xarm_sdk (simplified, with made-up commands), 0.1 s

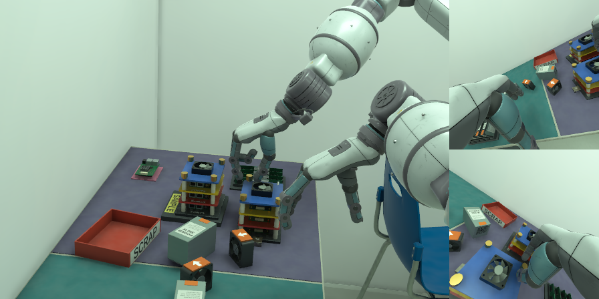R 717 -384 121, 5 -1 -100, 96 -26 5, 11, tips 22 36 153, 23 80 155, 9 55 93. L 641 -49 179, 0 0 -100, -100 0 0, 119, tips 22 14 152, 30 -130 154, 6 -130 154. Camera 1000 915 695, -15 -92 -36, -99 15 5
right.set_servo_cartesian([717.4, -384.3, 120.9, 177.4, -0.3, 74.7])
right.set_gripper_position(81)
right.move_thumb(21.7, 35.7, 153.0)
right.move_index(23.2, 80.2, 154.8)
right.move_middle(8.6, 54.9, 93.2)
left.set_servo_cartesian([640.7, -49.4, 179.0, 180.0, 0.0, -89.9])
left.set_gripper_position(850)
left.move_thumb(21.5, 13.6, 151.9)
left.move_index(29.9, -129.7, 153.6)
left.move_middle(5.8, -130.2, 154.5)

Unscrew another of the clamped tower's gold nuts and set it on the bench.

right.set_servo_cartesian([715.8, -387.5, 119.3, 177.4, -0.3, 74.6])
right.set_gripper_position(87)
right.move_thumb(21.3, 35.9, 153.3)
right.move_index(22.3, 80.2, 154.7)
right.move_middle(8.5, 54.8, 92.8)
left.set_servo_cartesian([640.5, -49.8, 179.2, 180.0, 0.0, -89.9])
